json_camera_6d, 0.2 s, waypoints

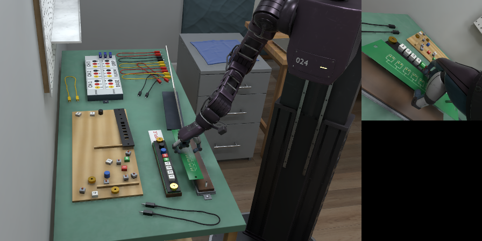R 20 112 1381, -8 84 54, -97 6 -23, 27, tips 13 12 91, 14 67 91, 5 37 56, -8 34 50, -18 34 45. Base. Camera 896, 7 -84 -54
{"arm": {"position": [0.020, 0.112, 1.381], "rotation": [0.221, 0.539, -0.813, -0.972, 0.057, -0.226], "gripper": 0.027, "thumb": [0.013, 0.012, 0.091], "index": [0.014, 0.067, 0.091], "middle": [0.005, 0.037, 0.056], "ring": [-0.008, 0.034, 0.050], "little": [-0.018, 0.034, 0.045]}, "base": [0.000, 0.000, 0.000]}

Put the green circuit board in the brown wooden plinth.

{"arm": {"position": [0.036, 0.114, 1.381], "rotation": [0.221, 0.539, -0.813, -0.972, 0.057, -0.226], "gripper": 0.012, "thumb": [0.013, 0.016, 0.090], "index": [0.013, 0.064, 0.091], "middle": [0.005, 0.037, 0.056], "ring": [-0.008, 0.034, 0.050], "little": [-0.018, 0.034, 0.045]}, "base": [0.000, 0.000, 0.000]}
